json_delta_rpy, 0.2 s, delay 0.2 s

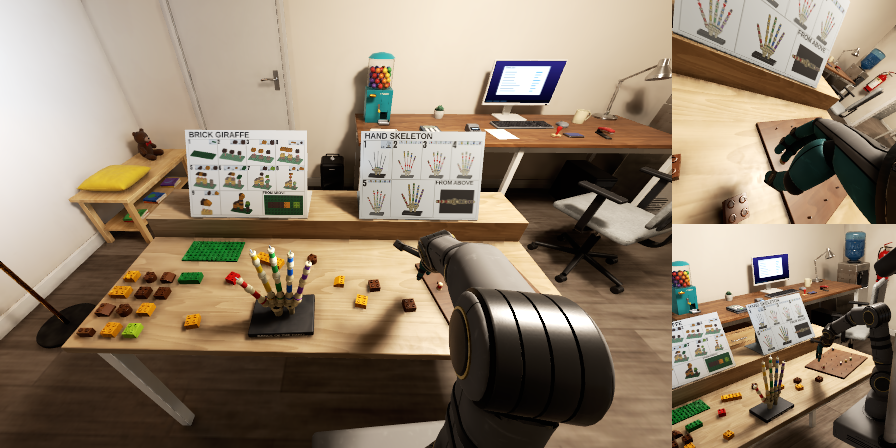R 478 -119 873, 10 15 -98, 66 -75 -4, 23, tips 13 21 104, 20 58 105, 5 57 106. Base. Camera 25 152 1415, 78 -6 -62, -7 -100 0

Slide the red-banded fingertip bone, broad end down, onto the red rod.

{"arm": {"position": {"x": 4.4, "y": -22.1, "z": -17.3}, "rotation": {"roll": -1.0, "pitch": -0.1, "yaw": -1.0}}}
